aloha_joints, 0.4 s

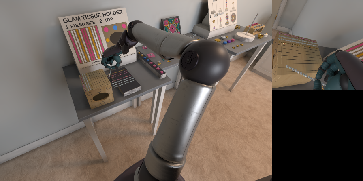R joints 62 29 54 81 16 63 -70, 559 -89 166, 6 7 -100, 65 75 9, 0, tips 17 37 106, 19 54 108, 6 43 71, -10 40 63, -21 39 57. Torso joints 490. Base. Camera 10 109 579, 59 -38 -71, -54 -84 0
[1.078, 0.507, 0.942, 1.407, 0.285, 1.092, -1.221, 0.00, 0.017, 0.037, 0.106, 0.019, 0.054, 0.108, 0.006, 0.043, 0.071, -0.010, 0.040, 0.063, -0.021, 0.039, 0.057, 0.490, 0.000, 0.000, 0.000]

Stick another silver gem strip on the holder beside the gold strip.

[0.845, 0.682, 1.001, 1.289, 0.172, 1.247, -1.374, 0.00, 0.017, 0.038, 0.106, 0.019, 0.053, 0.107, 0.006, 0.043, 0.071, -0.010, 0.041, 0.064, -0.021, 0.039, 0.057, 0.490, 0.000, 0.000, 0.000]
